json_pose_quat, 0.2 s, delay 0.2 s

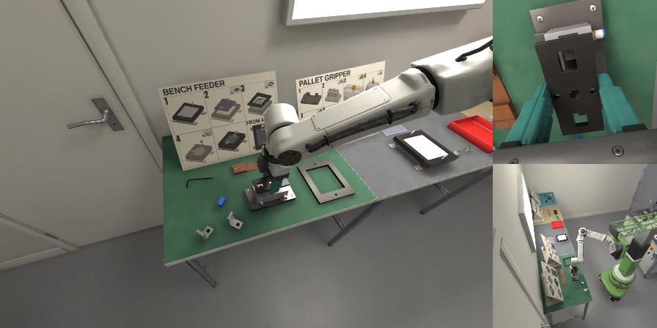R 791 -27 88, 0 1 -100, -100 8 0, 50. Base. Head -22 50. Camera 512 167 574, 59 -23 -77, -37 -93 0
{"arm": {"position": [0.791, -0.027, 0.088], "rotation": [0.003, -0.677, 0.736, 0.001], "gripper": 0.050}, "base": [0.000, 0.000, 0.000], "head": [-0.377, 0.881]}

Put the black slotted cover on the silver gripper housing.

{"arm": {"position": [0.789, -0.029, 0.068], "rotation": [0.000, -0.676, 0.737, 0.001], "gripper": 0.040}, "head": [-0.379, 0.879]}
